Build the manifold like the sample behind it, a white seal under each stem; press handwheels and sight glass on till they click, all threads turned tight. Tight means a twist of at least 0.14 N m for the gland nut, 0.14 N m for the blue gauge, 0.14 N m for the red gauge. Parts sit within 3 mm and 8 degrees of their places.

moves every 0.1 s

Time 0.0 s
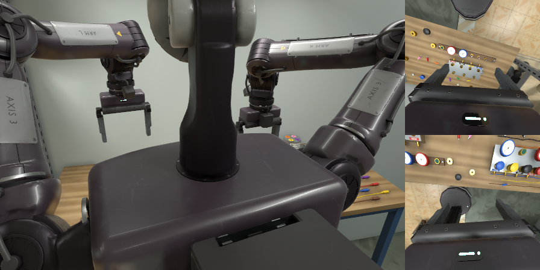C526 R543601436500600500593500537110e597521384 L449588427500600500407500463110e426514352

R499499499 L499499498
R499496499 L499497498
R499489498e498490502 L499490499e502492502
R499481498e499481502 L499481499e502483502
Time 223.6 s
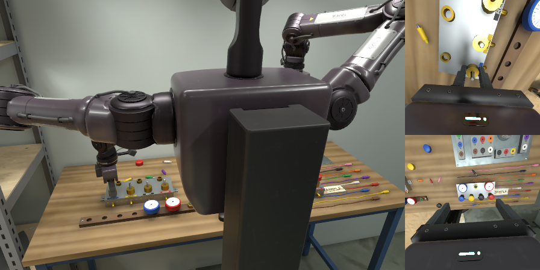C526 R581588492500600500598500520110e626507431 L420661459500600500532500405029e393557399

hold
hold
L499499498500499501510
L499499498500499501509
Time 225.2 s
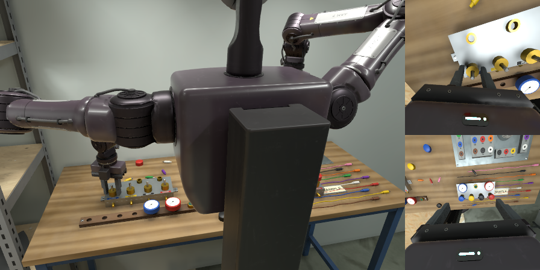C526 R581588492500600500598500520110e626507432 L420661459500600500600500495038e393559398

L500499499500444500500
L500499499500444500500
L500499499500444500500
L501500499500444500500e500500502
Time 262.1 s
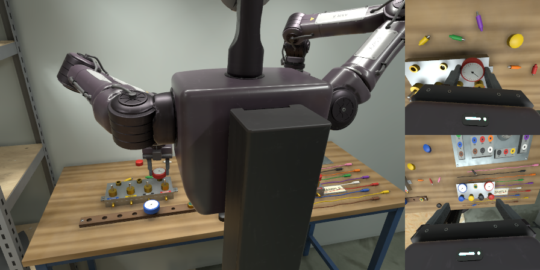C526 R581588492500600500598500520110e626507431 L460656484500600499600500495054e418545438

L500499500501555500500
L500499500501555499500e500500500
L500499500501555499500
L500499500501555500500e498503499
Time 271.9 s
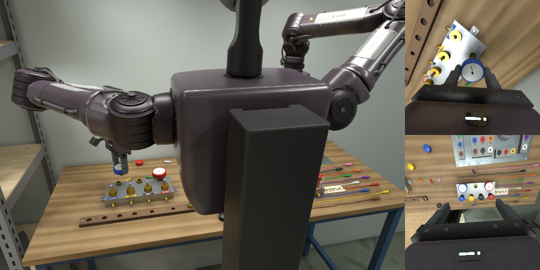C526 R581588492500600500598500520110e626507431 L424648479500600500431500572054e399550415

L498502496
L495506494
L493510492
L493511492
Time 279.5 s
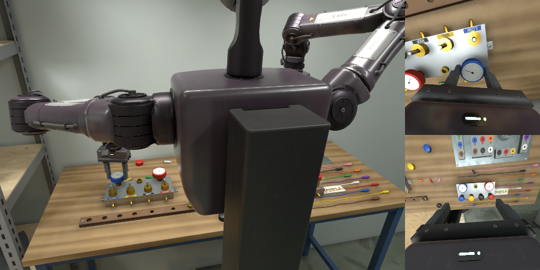C526 R581588492500600500598500520110e626507431 L420655476500600500402500519055e397564410

L500499500501557500500e501494504
L500499500501557500500
L500499499501557500500
L500499499501557500500
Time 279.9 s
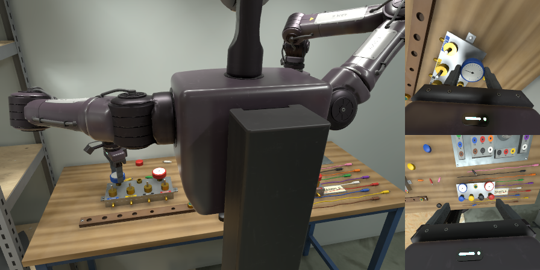C526 R581588492500600500598500520110e626507431 L420655476501600500451500587055e397562410

L501499499501557500500e501494504
L501499499501557500500
L501499499501557500500
L501499499501557500500
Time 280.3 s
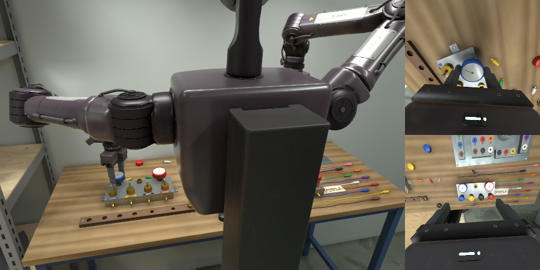C526 R581588492500600500598500520110e626507431 L420655476500600500535500594055e397560411

L501499499501557500500e501494504
L501499499501557500500
L500499499501557500500
L500499499501557500500
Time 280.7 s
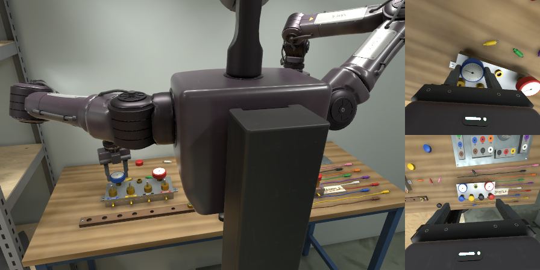C526 R581588492500600500598500520110e626507431 L420655476500600500594500533055e397557412

L500499499501557500500e500493502
L500499499501557500500
L500499499501557500500
L500499499500557500500
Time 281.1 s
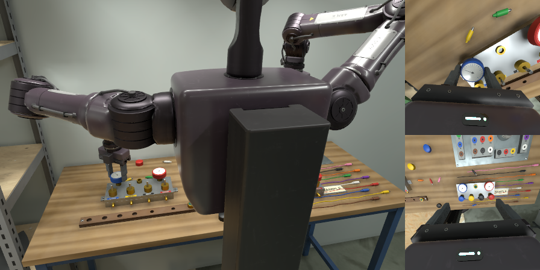C526 R581588492500600500598500520110e626507431 L421655476500600500586500449055e397555412

L500499499500557500500e504492507
L500499499500557500500
L500499499500557500500
L500499499500544500500
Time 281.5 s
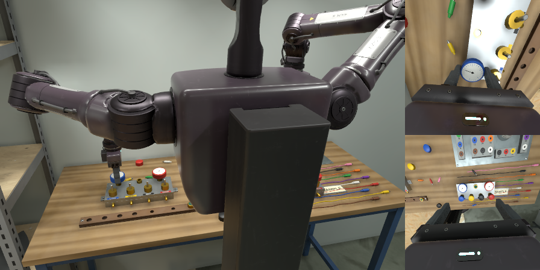C526 R581588492500600500598500520110e626507431 L421655476500600500519500402055e398552413

L500499499500521500500
hold
hold
L500499499500500500510
L500499499500500500509
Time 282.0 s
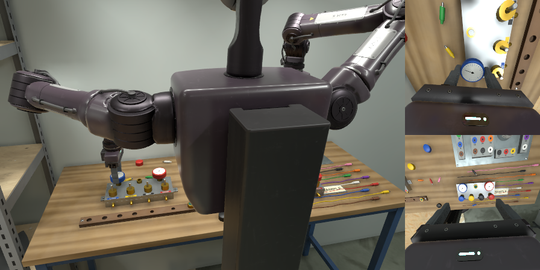C526 R581588492500600500598500520110e626507431 L421655476500600500508500400055e398551414

hold
hold
L500499499500496500500
L501499499500476500500
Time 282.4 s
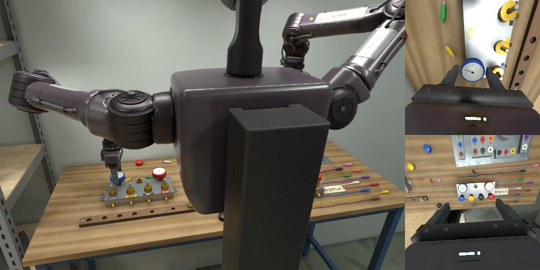C526 R581588492500600500598500520110e626507431 L420655476500600500516500401064e398551414

L501500499500454500500e500504501
L500500499500445500500
L500499499500443500500
L500499498500443500500
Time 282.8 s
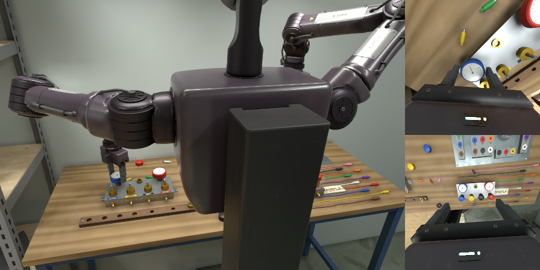C526 R581588492500600500598500520110e626507431 L420655476500600500584500445064e398554413

L500500499500443500500
L500500499500443500500e500504501
L501499499500443500500
L501499499500443500500
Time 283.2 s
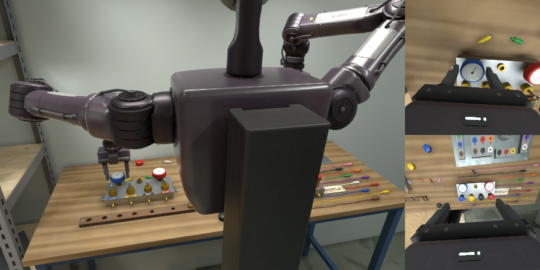C526 R581588492500600500598500520110e626507431 L421655476500600500596500529064e397556412

L500499499500443500500
L500499499500443500500
L500500499500443500500e501504502
L500500499500443500500
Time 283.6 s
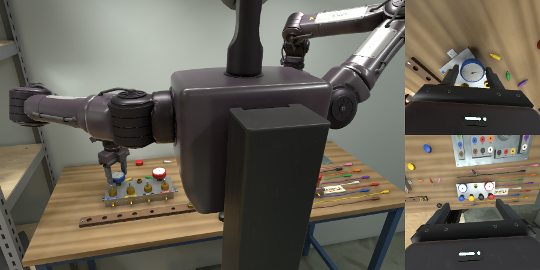C526 R581588492500600500598500520110e626507431 L420655476500600500539500592064e397559411

L501499499500443500500
L501499499500443500500
L501499499500443500500
L500499499500443500500e500502500
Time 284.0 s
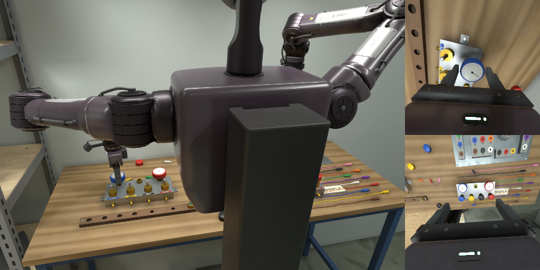C526 R581588492500600500598500520110e626506432 L421655476500600500455500589064e397562410

L500499499500443500500
L501499499500443500500
L501500499500443499500
L500500499500443500500
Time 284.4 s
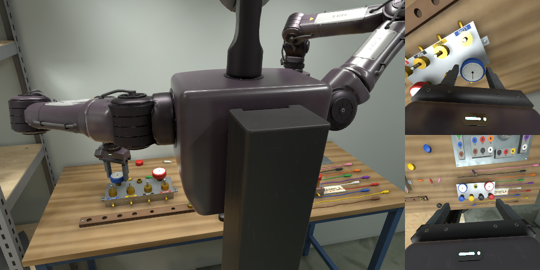C526 R581588492500600500598500520110e626507431 L420655476500600500403500522064e397564410

L500499499500443500500e501502502
L501499499500444500500
L500499499500447500500
L500500499500467500500
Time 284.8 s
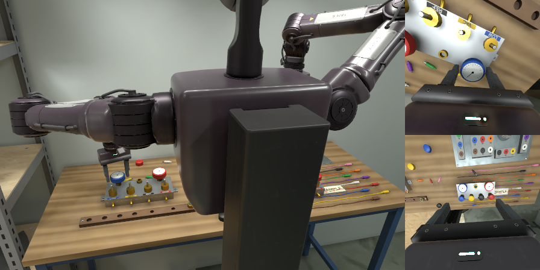C526 R581588492500600500598500520110e626507431 L420655476500600500416500446064e397566410

L500499499500489500500
hold
hold
L501499499500500500488
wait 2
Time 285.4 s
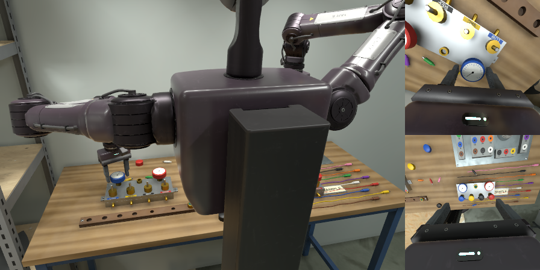C526 R581588492500600500598500520110e626507431 L421655476500600500418500443061e397566410

L500500499
L500500499501504500500
L500500499501524500500
L500500499500546500496
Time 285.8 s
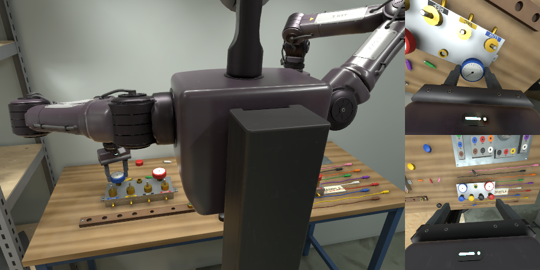C526 R581588492500600500598500520110e626507431 L420655476500600500410500456055e397566409

L500500499500556500500e501494504
L500500499500557500500
L500500499500557500500
L500500499500557500500
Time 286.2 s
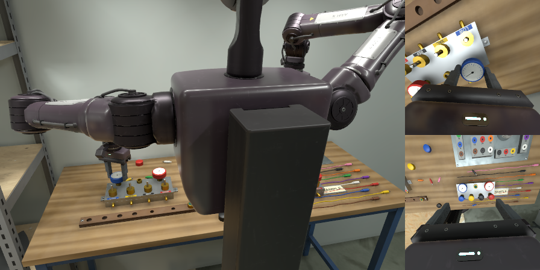C526 R581588492500600500598500520110e626507431 L420655476500600500408500540055e397564410

L500500499500557500500e501493504
L500500499500557500500
L500500499500557500500
L500500499500557500500
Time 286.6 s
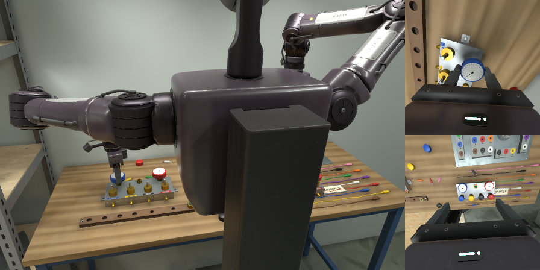C526 R581588492500600500598500520110e626507431 L421655476500600500471500596055e397561410

L500500499500557500500
L500500499501557500500e501494504
L500500499501557500500
L500500499501557500500
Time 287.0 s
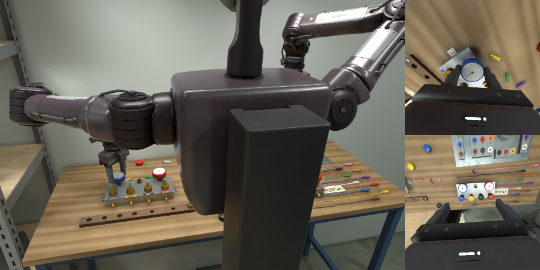C526 R581588492500600500598500520110e626507431 L421655476500600500555500584055e397559411

L500500499501557500500
L500500500501557500500e502493504
L500500500501557500500
L500500500501557500500
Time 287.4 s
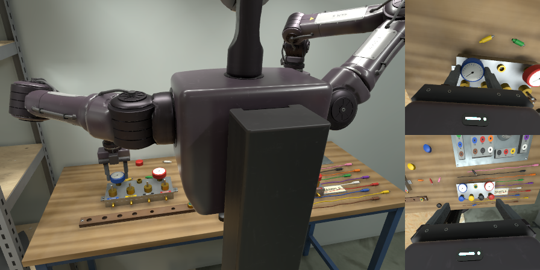C526 R581588492500600500598500520110e626507431 L420655476500600500599500512055e397556412

L500500500501557500500
L500500499501557500500
L500500499501557500500e502492503
L500500499500557500500
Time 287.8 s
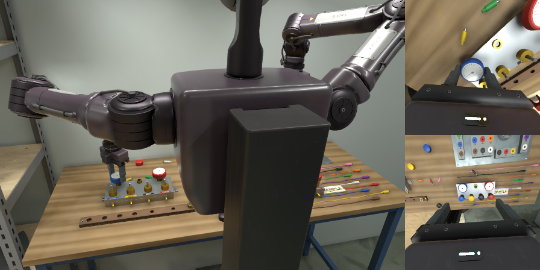C526 R581588492500600500598500520110e626507431 L420656476500600500573500432055e398554413

L500500499500557500500
L500500499501553500500
L500500499501533500500
hold
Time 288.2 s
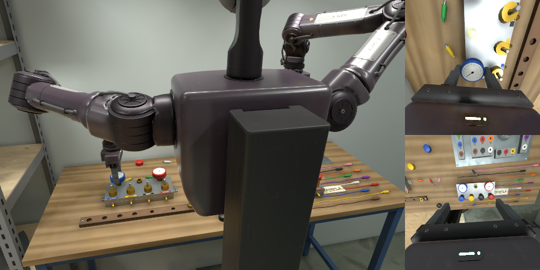C526 R581588492500600500598500520110e626508431 L420656476500600500510500401055e398551414

L500500499500502500500
hold
hold
L500500499500500500510
L500500499501500500509
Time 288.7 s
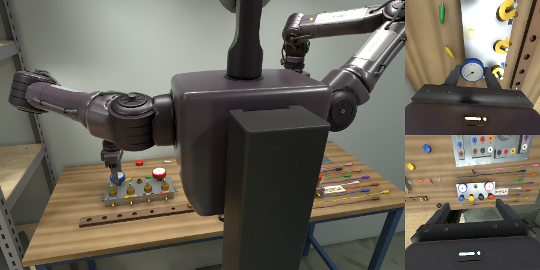C526 R581588492500600500598500520110e626508431 L420656476500600500508500400055e398551414

hold
hold
hold
L501499499
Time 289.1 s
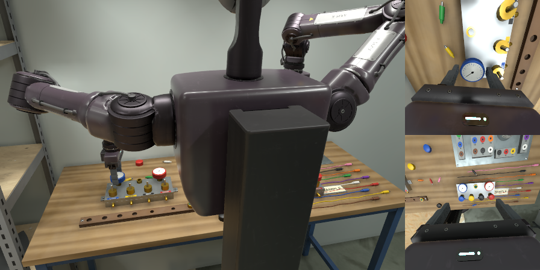C526 R581588492500600500598500520110e626508431 L420656476500600501508501400064e398552413

L501499499500496500500
L501499500500476500500
L500499500500455500500e501502503
L500499499500446500500
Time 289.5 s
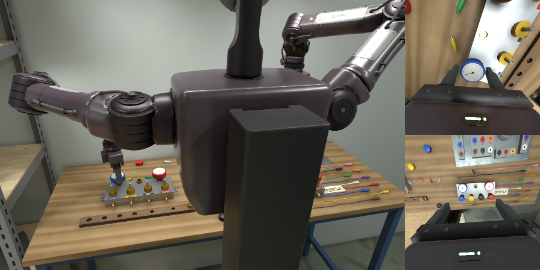C526 R581588492500600500598500520110e626507431 L420655476500600501552500414064e398552413

L500499499500444500500
L500500498500444500500
L501499499500444500500
L500499499500444500500
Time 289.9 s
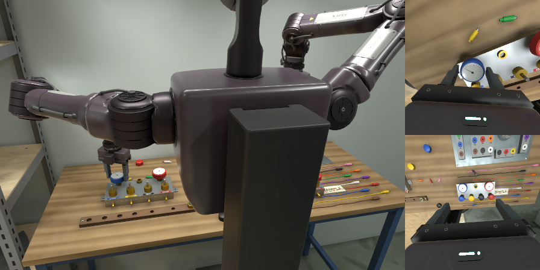C526 R581588492500600500598500520110e626507431 L421656476500600500599500483064e397556412

L500499499500444500500e500504501
L500500499500444500500
L501499500500444500500
L501499499500444500500
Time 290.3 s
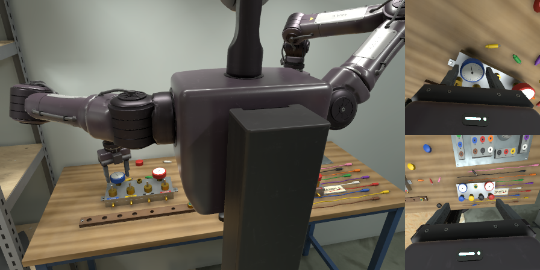C526 R581588492500600500598500520110e626507431 L421656476500600500577500564064e397558412

L500499499500444500500
L500500498500444500500e500504499
L500500499500445500500
L501499500500445500500
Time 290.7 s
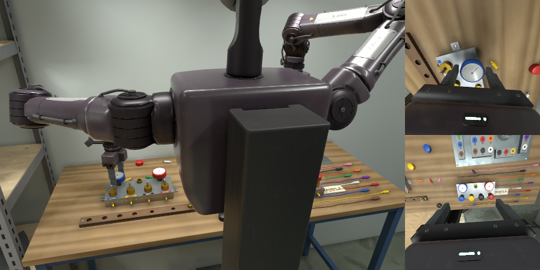C526 R581588492500600500598500520110e626507431 L420656476500600500503500600064e397560411

L501499499500444500500
L501499499500444500500e501503502
L500499499500444500500
L500499499500444500500
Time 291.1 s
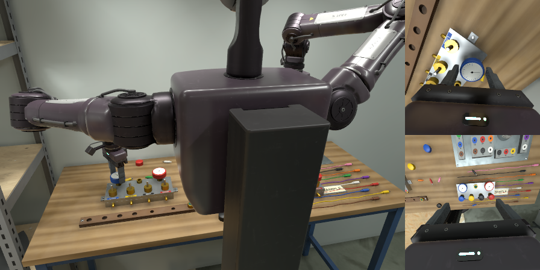C526 R581588492500600500598500520110e626507431 L420656476500600500426500567064e397562410

L500500498500444500500
L501500499500444500500
L501499499500448499500e501503502
L500499499500468500500
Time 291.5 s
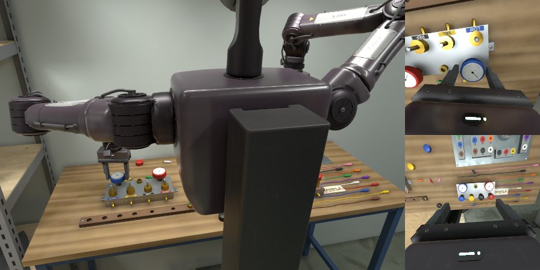C526 R581588492500600500598500520110e626507431 L420656476500600500400500496064e397565410

L500499499500489500500
hold
hold
L500499499500500500487
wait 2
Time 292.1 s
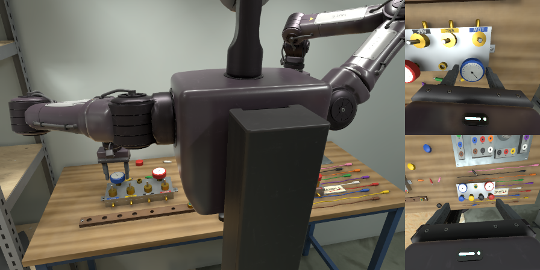C526 R581588492500600500598500520110e626507431 L420656476500600500400500491064e397565410

hold
hold
hold
L500499499501512500495
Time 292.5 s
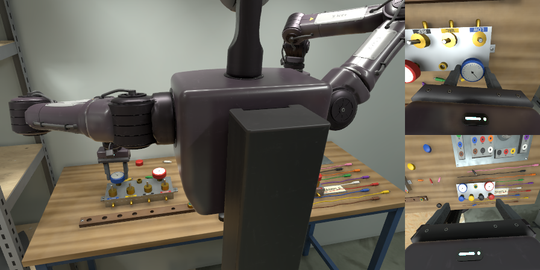C526 R581588492500600500598500520110e626507431 L420656476500600500400500494055e397565410

L500500499501534500500
L500500499500549500500
L500500499500553500500e501495503
L500500499501554500500
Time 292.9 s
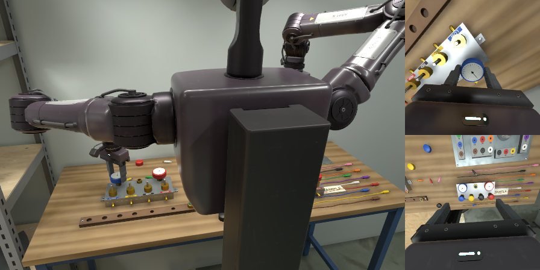C526 R581588492500600500598500520110e626507431 L421656476501600500421500562055e397563410

L500500499501554500500
L500500499501554500500e501494504
L500500499501554501500
L500500499501554501500
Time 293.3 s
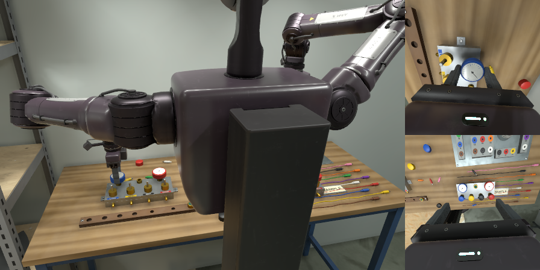C526 R581588492500600500598500520110e626507431 L421656476501600500492500600055e397561411

L500500499501553500500
L500500499501554500500
L500500499501554500500e501493503
L500500500501553500500
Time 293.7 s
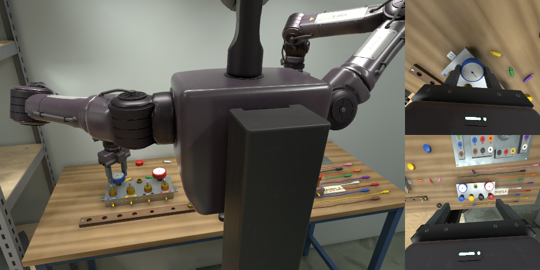C526 R581588492500600500598500520110e626507431 L421656476500600499568500574055e397559412

L500500500501554500500
L500500500501554500500
L500500500501554500500
L500500500501554499500e500492502
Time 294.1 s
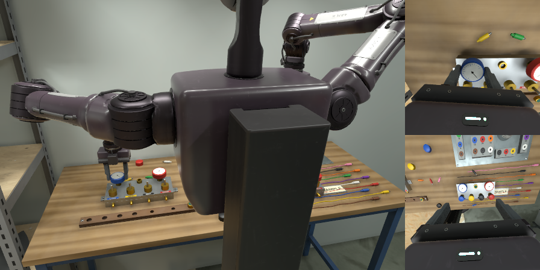C526 R581588492500600500598500520110e626507431 L420656476500600500600500500055e397557412

L500500500501553499500
L500500500501553499500
L500499500501554499500
L500499500500554500500
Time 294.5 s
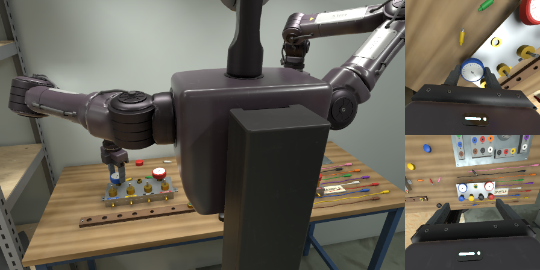C526 R581588492500600500598500520110e626507431 L420656476500600500568500427055e398554413

L501499500500554500500e502492504
L501499499500547500500
L501499499500535500500
L501499499500522500500
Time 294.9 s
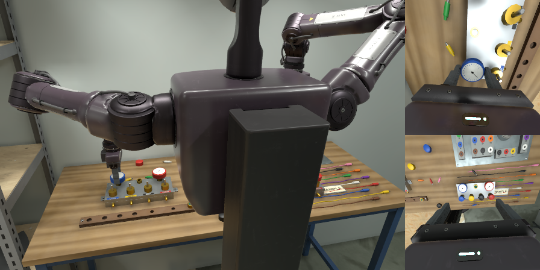C526 R581588492500600500598500520110e626507431 L420656476500600500515500401056e398552414

L500499499500511500505
L500499499500505500504
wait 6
L500499499500501500510
L500499499500501500509
hold
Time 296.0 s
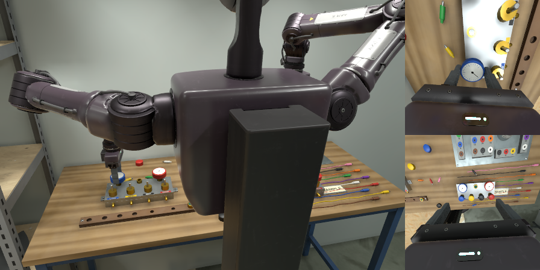C526 R581588492500600500598500520110e626507431 L420656476500600500510500400055e398551414

hold
hold
hold
L501500499
hold
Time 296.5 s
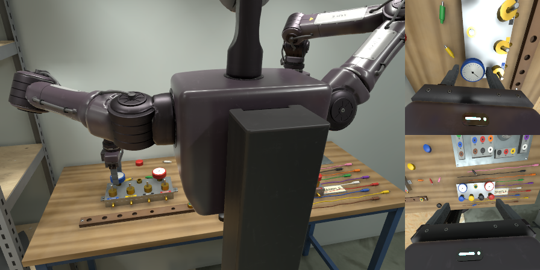C526 R581588492500600500598500520110e626507431 L420656476500600500509500400064e398551414

hold
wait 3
L500492499
L501483498501499500474
L506475497501495500500
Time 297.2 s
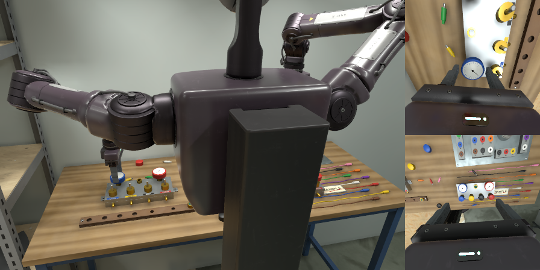C526 R581588492500600500598500520110e626507431 L421653476500600500509500400064e398550413

L513472494500488500500
L527481489499476500500e502494503
L539495485499465500500e502499506
L547502483500459500500e505505512
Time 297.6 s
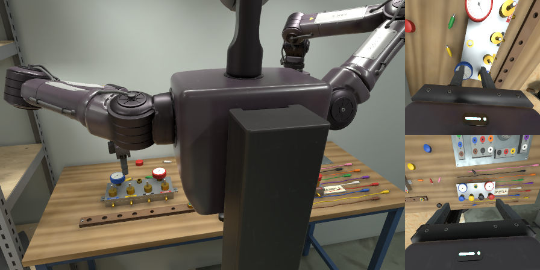C526 R581588492500600500598500520110e626507431 L432645472500600500543500409038e398548412

L550504481500455500500e507506516
L550504480500454500500e509507519
L550504480500454499500e513507523
L551503480500453499500
